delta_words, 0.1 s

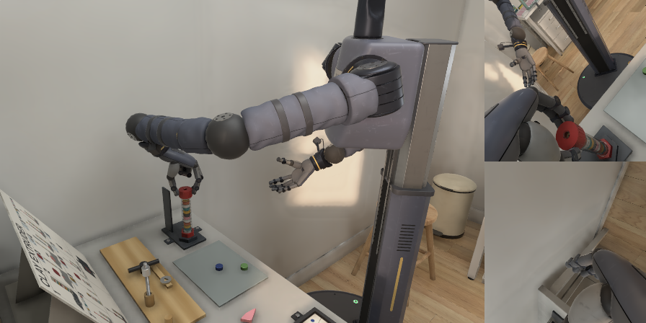R 125 542 1222, -97 -11 -23, -17 95 27, 96, tips 15 -12 123, 21 106 124, 4 106 125, -13 107 122, -28 104 102. L -161 470 932, 0 100 0, -93 0 -37, 31, tips 15 -22 124, 24 -68 125, 6 -68 126, -10 -43 56, -22 -41 51. Base. Camera 638, 0 38 93, 100 0 0

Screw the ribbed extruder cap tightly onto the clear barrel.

R away 1t500500500 L right 0 tipaway 0 close 15t500492499i500504500m500504499r500500500l501501501 B500500500
